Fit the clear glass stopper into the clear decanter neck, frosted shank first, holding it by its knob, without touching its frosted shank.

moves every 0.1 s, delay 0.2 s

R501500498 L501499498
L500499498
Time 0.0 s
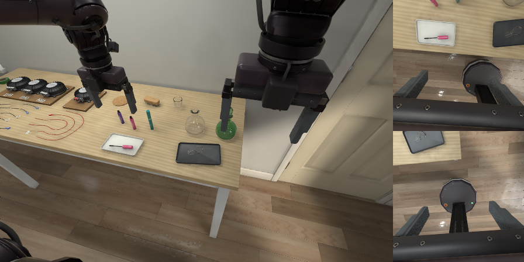C545 R527554302500600500597500476110e582488249 L438581355500600500597500476110e409499285

L497499499501500500500
L493500499502500499500
L488501499503501498500
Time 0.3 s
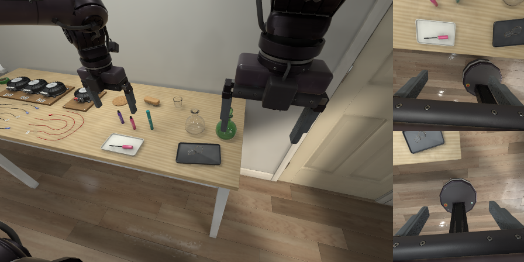C545 R527554302500600500597500476110e582488249 L437581355500600500597500476110e409499284

L483503498504502498500
L480505497504502497500
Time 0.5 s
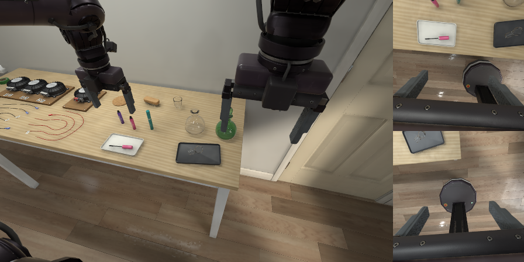C545 R527554302500600500597500476110e582488249 L435581355501600502597499476110e405500283

L479507497505502496500e475516489
L480510497506502496500e472521487
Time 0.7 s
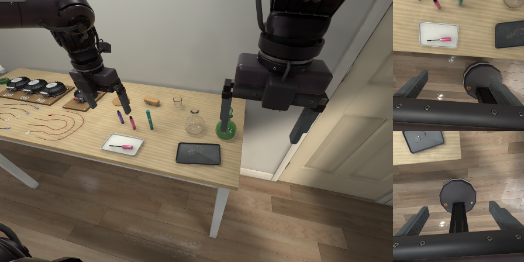C545 R527554302500600500597500476110e582488249 L431582355503600505597498474110e401502280

L481514496507503495500e472524486
L486516495507505495500e471529485
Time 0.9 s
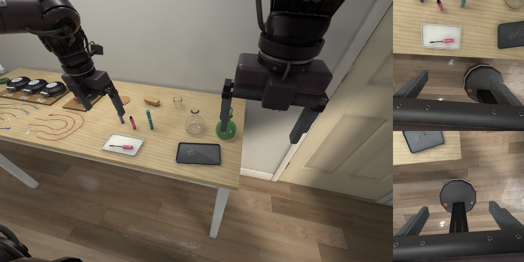C545 R527554302500600500597500476110e582488249 L426584355507599509596496472110e394507277

L491519495507505494500
L498522495508506494500
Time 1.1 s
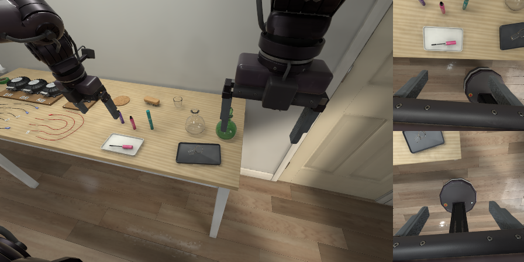C545 R527554302500600500597500476110e582488249 L422588354511598514595493469110e387514273

L507523497509508494500
L515522498509508493500e482545491
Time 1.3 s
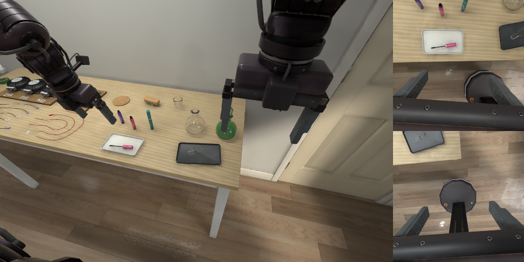C545 R527554302500600500597500476110e583488249 L421593353517597519593490465110e382522269

L523521499509509493500e485550494
R501499499 L530518500510510493500e491547497
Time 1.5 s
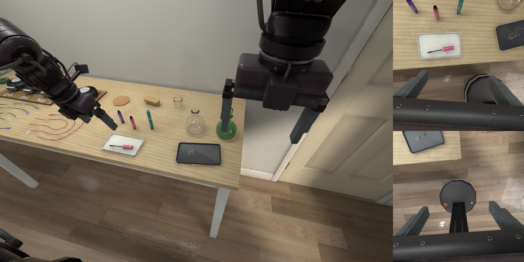C545 R528554302500600500597500476110e583488249 L423598353523594524590489458110e377532267

L535514500510509493500
L540510500510509494500e500542502
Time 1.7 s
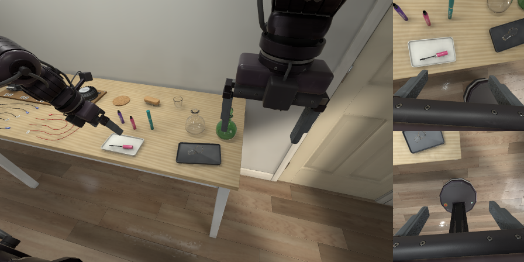C545 R528554302500600500597500476110e583488249 L429603353530591529586487451110e375544266

L542506500510510494500e503538503
L542500500510510495500e506537506
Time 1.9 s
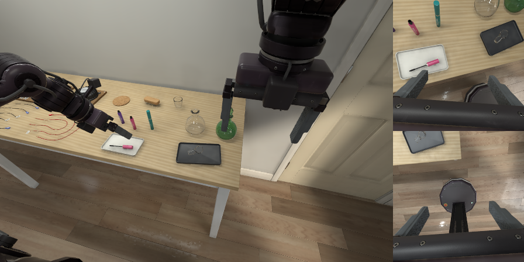C545 R528554302500600500597500476110e583488249 L437606354537587533582486444110e375553267

L540498499510508495500e509534508
L537495500509507495500e509529507
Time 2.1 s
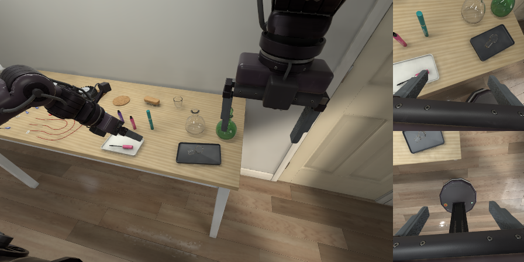C545 R528554302500600500597500476110e582488249 L446607354544582537576488437110e376561268

L531494499507506496500e509523508
L524494499506505497500e508518507
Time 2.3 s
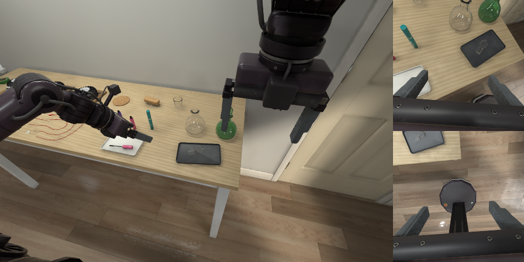C545 R528554302500600500597500476110e582488249 L455607355549578540572490431110e378568269

L518496498504503498500
L510497498502502499500
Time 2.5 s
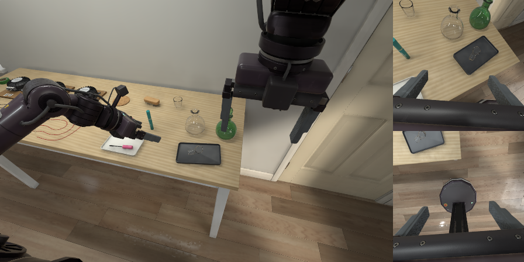C545 R527554302500600500597500476110e582488249 L461605355553574541568492428110e380572271

L504498498
L501499498
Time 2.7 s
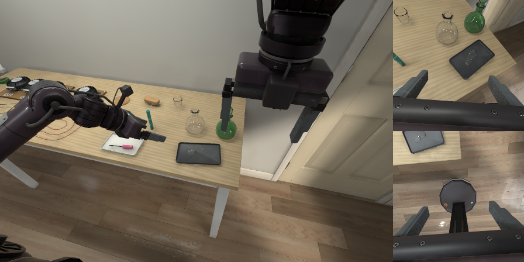C545 R527553302500600500597500476110e582488249 L465605355554573542567492426110e381573271

hold
hold
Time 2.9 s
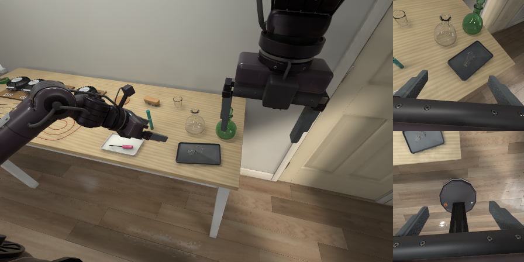C545 R527553302500600500597500476110e582488249 L465604355555573542566493426110e381573272

hold
hold
L500498497
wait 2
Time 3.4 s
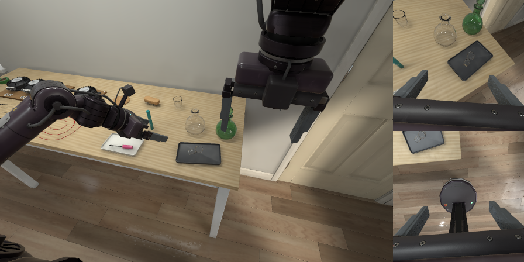C545 R527553302500600500597500476110e582488249 L465604355555573542567493426110e380573271

L501500498
hold
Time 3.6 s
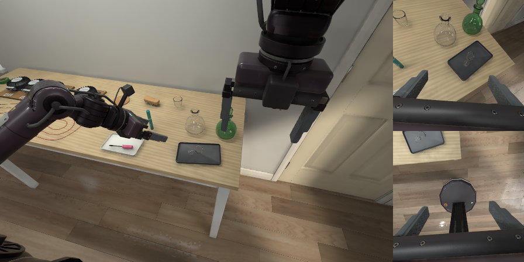C545 R527553302500600500597500476110e582488249 L465604354555573542567493426110e380573271

L502499499500500500460
L506499500500500500460
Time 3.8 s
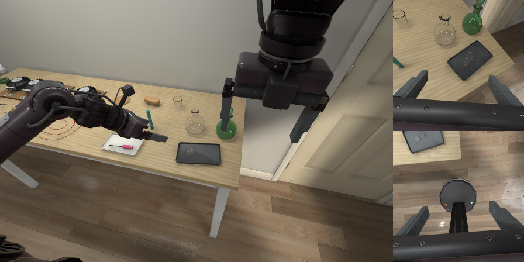C545 R527553302500600500597500476110e582488249 L465604354555573542567493426110e380573271

L511500502500500501460
L520501506499502505460e523519529
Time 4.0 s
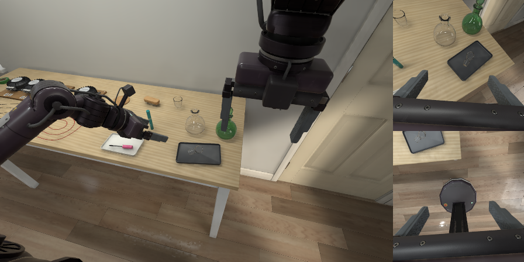C545 R527553302500600500597500476110e582488249 L466604355555573542566492426106e381574272

L529502509498504508460e535517544
L535504510497506511473e539508549
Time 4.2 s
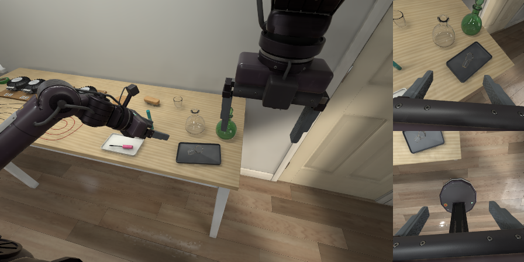C545 R527553302500600500597500476110e582488250 L470605356553575540566494425077e386577278

L535506509496508513500e539493549
L534506508496509513500e535476545
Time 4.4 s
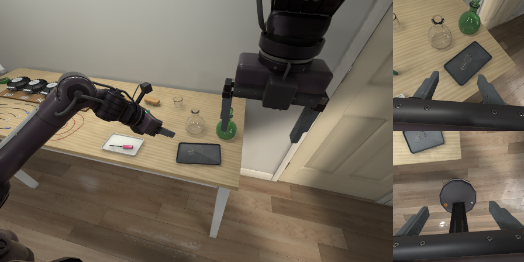C545 R528554302500600500597500476110e582488249 L478606359549580536563497422057e394579289

L531509508496509514500e533463541
L528514507494510515500e537459538
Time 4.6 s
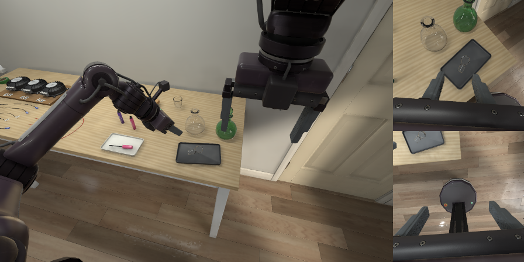C545 R527554302500600500597500476110e582488249 L485608361543585530557500418050e402575298

L526518506493512516500e545460535
L524524505492514518500e555462531
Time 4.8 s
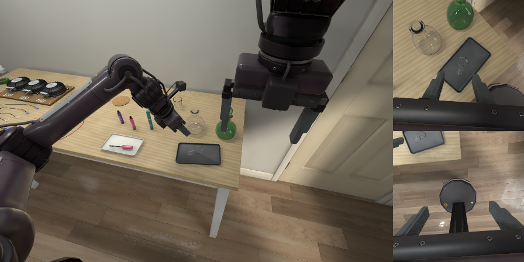C545 R527554302500600500597500476110e582488249 L491612363535591523550503414050e409566307

L520528504491514518500e559469523
L512527502493511514500e551480516
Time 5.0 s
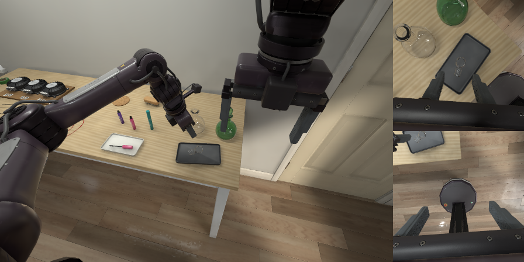C545 R527554302500600500597500476110e582488249 L497617364524596513540503408050e421557314

L506523500495508509500e537492508
L502515499498504504500e520499503
